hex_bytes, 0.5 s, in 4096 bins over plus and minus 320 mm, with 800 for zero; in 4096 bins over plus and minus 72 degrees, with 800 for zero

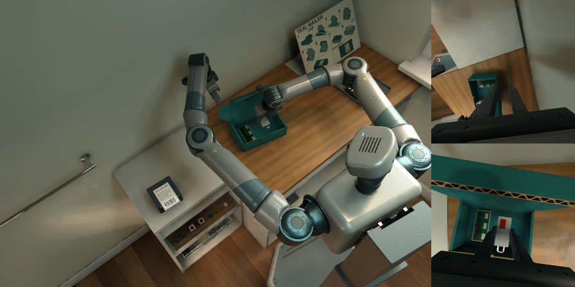R 114 1353 1013, -11 95 28, 92 -1 39, 37. L -101 1215 1037, 19 98 9, -46 1 89, 30. Base. Camera 1455, -7 84 55, 100 9 0

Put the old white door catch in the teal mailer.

78D7E197A800800800C7E7FD800800800800800C42800800800
